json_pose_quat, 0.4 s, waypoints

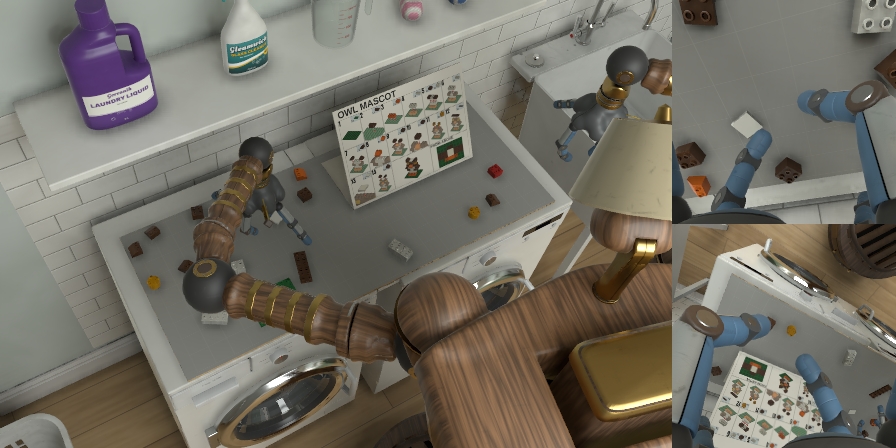R 532 -319 384, 0 0 -100, 0 100 0, 44, tips 0 -32 179, 146 0 158, 0 32 179, -146 0 158. L 713 434 71, -1 0 -100, -73 69 1, 44, tips 0 32 178, 145 0 158, 0 -32 179, -145 0 158. Base. Camera -360 587 1674, 53 -18 -83, -25 -97 5
{"right": {"position": [0.532, -0.319, 0.384], "rotation": [0.001, 0.000, -1.000, 0.000], "gripper": 0.044, "thumb": [0.000, -0.032, 0.179], "index": [0.146, 0.000, 0.158], "middle": [0.000, 0.032, 0.179], "ring": [-0.146, 0.000, 0.158]}, "left": {"position": [0.713, 0.434, 0.071], "rotation": [0.006, 0.395, -0.919, -0.001], "gripper": 0.044, "thumb": [0.000, 0.032, 0.178], "index": [0.145, 0.000, 0.158], "middle": [0.000, -0.032, 0.179], "ring": [-0.145, 0.000, 0.158]}, "base": [0.000, 0.000, 0.000]}

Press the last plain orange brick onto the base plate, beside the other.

{"right": {"position": [0.531, -0.319, 0.384], "gripper": 0.043, "index": [0.146, 0.000, 0.157], "middle": [0.000, 0.031, 0.178], "ring": [-0.146, 0.000, 0.157]}, "left": {"position": [0.717, 0.435, 0.065], "rotation": [0.000, 0.399, -0.917, -0.001], "middle": [0.000, -0.031, 0.178], "ring": [-0.145, 0.000, 0.159]}}
